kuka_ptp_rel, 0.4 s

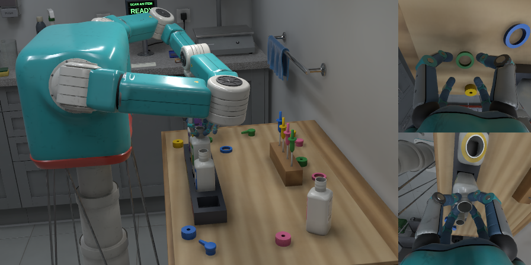R joints 79 23 -68 113 -97 97 -40, 311 -12 185, 1 0 -100, 81 -59 1, 20, tips 0 -16 122, 17 0 122, 0 17 122, -17 0 122. L joints 63 72 -87 121 -106 66 23, 358 308 59, 0 -1 -100, 74 -67 1, 60, tips 0 36 123, 36 0 123, 0 -37 123, -37 0 123. Torso joints 533. Base. Camera 209 -1342 730, 7 92 -38, 99 -9 -5

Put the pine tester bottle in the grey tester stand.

R: PTP_REL {A1 -0.45, A2 -0.06, A3 -0.54, A4 0.03, A5 -0.64, A6 -0.36, A7 -0.03}
R: GRIP(5.4)
